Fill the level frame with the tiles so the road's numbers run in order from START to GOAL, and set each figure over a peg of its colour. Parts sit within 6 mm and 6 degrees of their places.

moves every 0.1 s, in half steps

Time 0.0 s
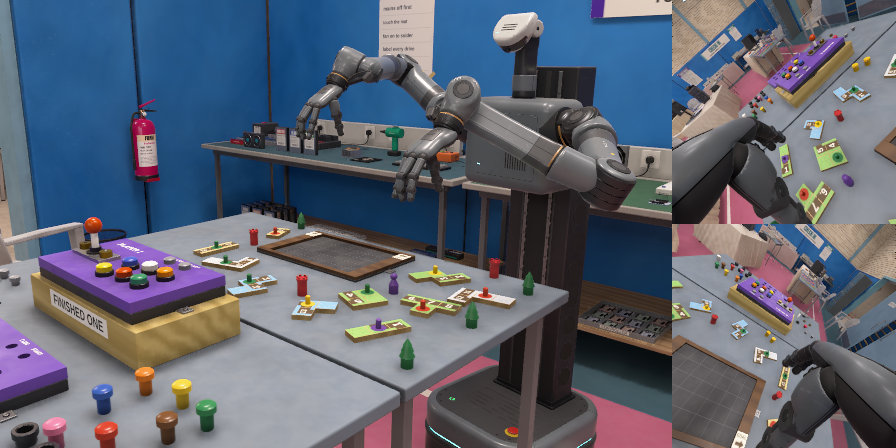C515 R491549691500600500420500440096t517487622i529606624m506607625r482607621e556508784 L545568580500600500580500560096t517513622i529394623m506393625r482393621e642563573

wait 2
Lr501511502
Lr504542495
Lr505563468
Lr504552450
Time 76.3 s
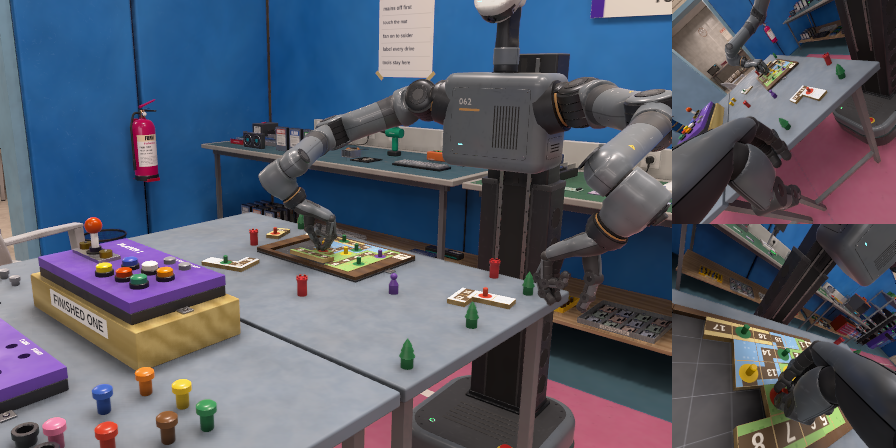C515 R489619652505600501599495511000t516541622i524558625m506549622r486543556e498553721 L599600501500600500564500424035t517479623i526428625m506428625r487460566e651527554

R500508498505500493500
R497506497508498492500
R497502497507498494500
R499500494503500497500
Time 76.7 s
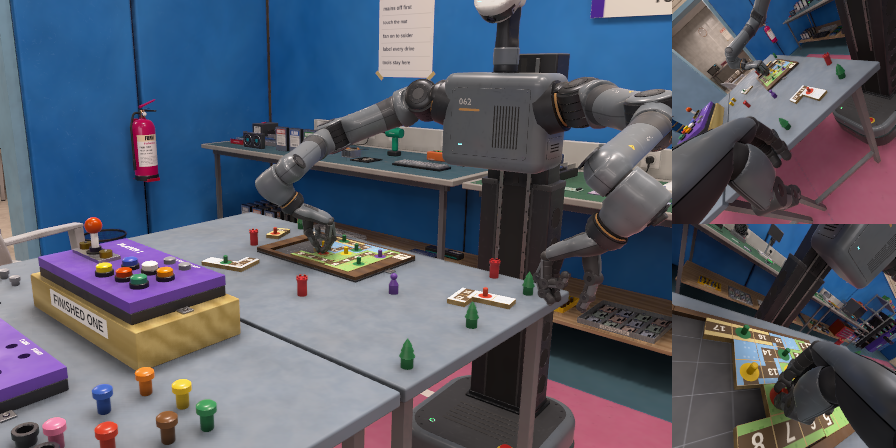C515 R489621652510599506599490511000t516541622i524558625m506549622r486543556e498555718 L599600501500600500564500424035t517479623i526428625m506428625r487460566e651527554

R501500494502500498500t504516493i499483493
R502502498t502506498i499494498m500501500
Rt500499500i500501500
R500502500t500499500i500501500m500502500
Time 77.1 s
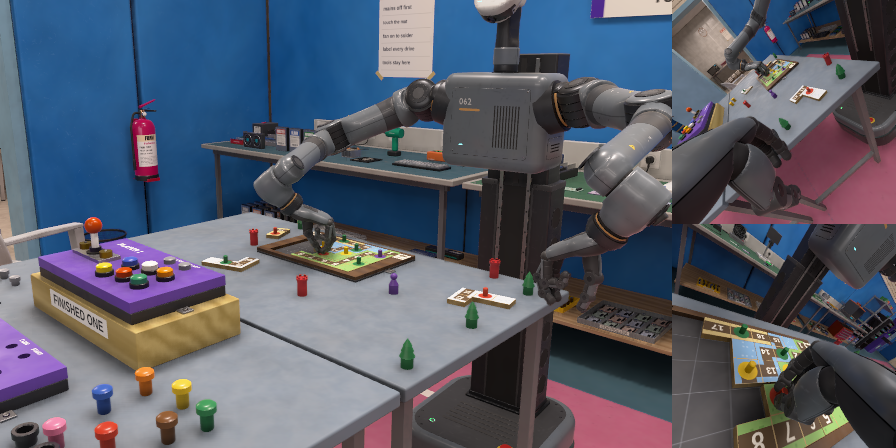C515 R489621651511599507599489511000t516540622i525560626m506550622r486543556e498555716 L599600501500600500564500424035t517479623i526428625m506428625r487460566e651527554

Rt500498500i500501499m500502500
Rt500497500i500501499m500503500
Rt500493500i500504499m500509501r500499502
Rt500490501m500513502r500499505
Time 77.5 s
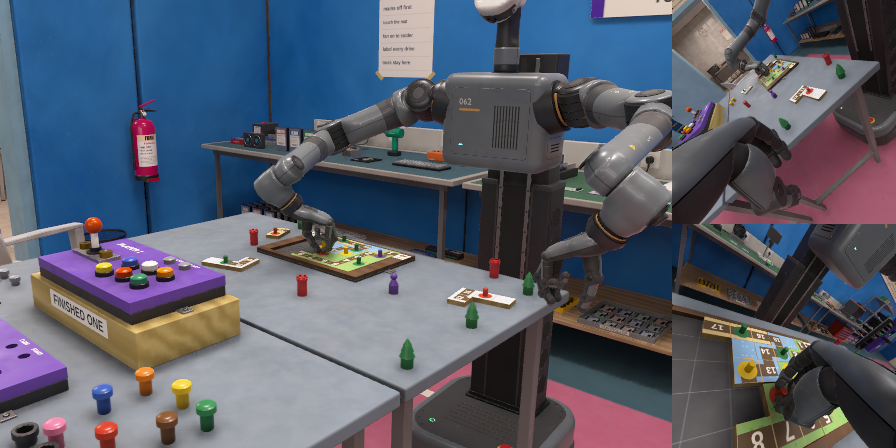C515 R489621651511599507599489511005t517538622i525564625m506555622r487542557e498555716 L599600501500600500564500424035t517479623i526428625m506428625r487460566e651527554

Rt500489502m500513503r500498506
R500492500t500488502i500502500m500510502r500498506
R498472500t500488502i500499500m500503501r500499505
R507456492500504500500t500495500i500499500r500500504
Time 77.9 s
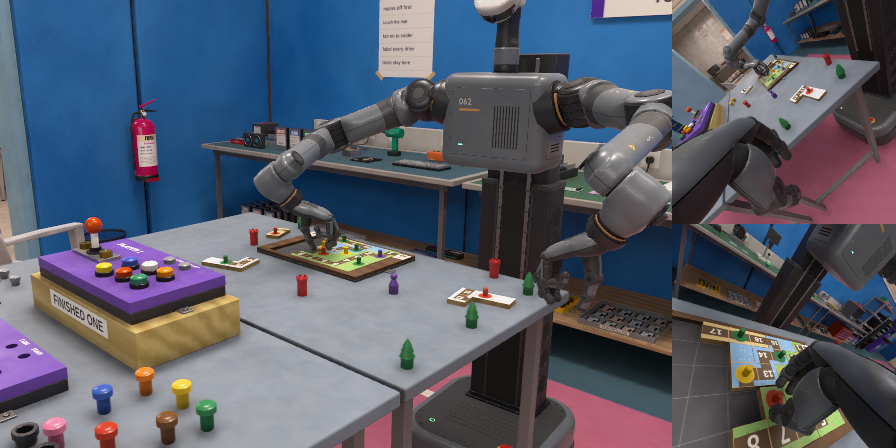C515 R489618651511599507599489511023t517527624i525566625m506566625r487540564e498554717 L599600501500600500564500424035t517479623i526428625m506428625r487460566e651527554

R528450477500510502500t500502500m500498500
R553458460498516502500
R569478444498522500500e500500500
R582494435498528500500t500502500
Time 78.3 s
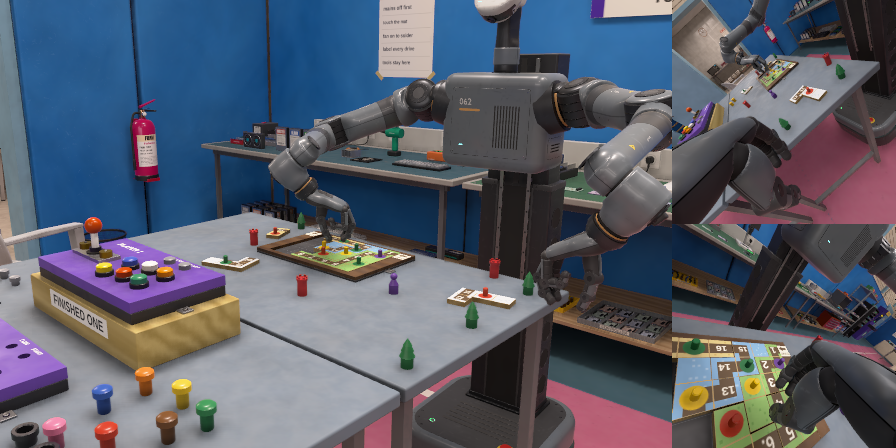C515 R502610641510599505599490497020t517528624i525565624m506565625r487540566e497552718 L599600501500600500564500424035t517479623i526428625m506428625r487460566e651527554

R585498432498530500500
R585498432498528500500
R585500432498528502500
R587500431498530502500
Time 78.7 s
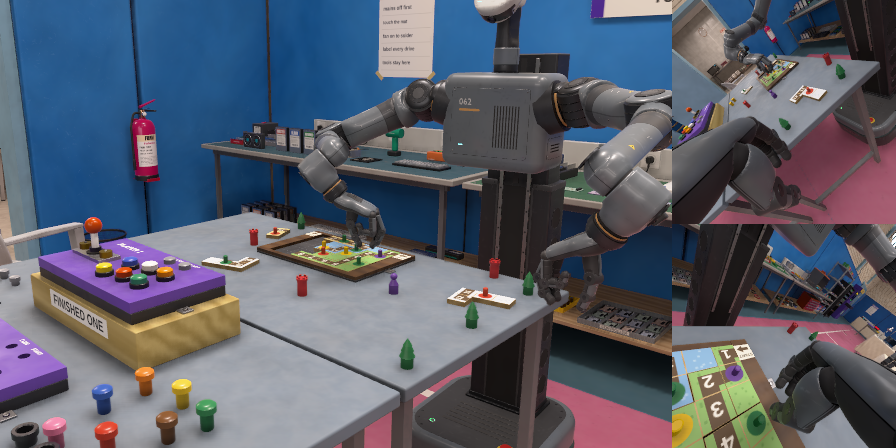C515 R518610628509600503597492478019t517529624i525565624m506564625r487540566e498557714 L599600501500600500564500424035t517479623i526428625m506428625r487460566e651527554

R587498430498530500500
R587498430496528501500
R587500430497528503500
R587500431498530502500
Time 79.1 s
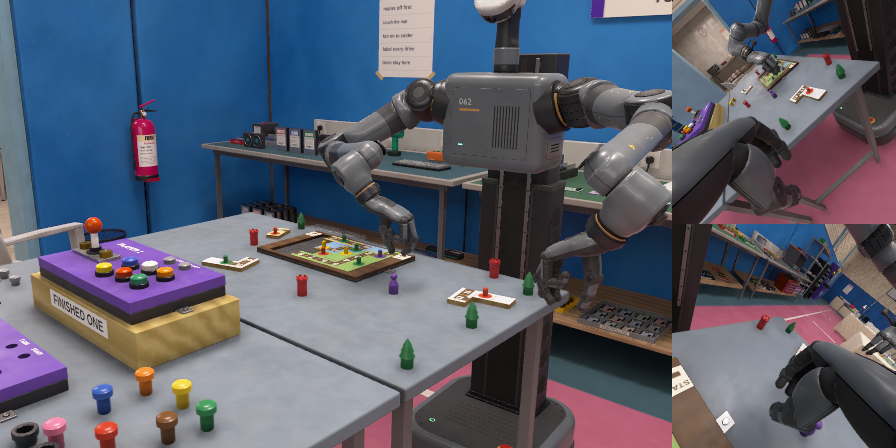C515 R539610610508600500589493456019t517529624i525565624m506564625r487540566e501564707 L599600501500600500564500424035t517479623i526428625m506428625r487460566e651527554

R585498430498530502500
R587500430498528502500
R587500430498528502500
R587500431498530502500
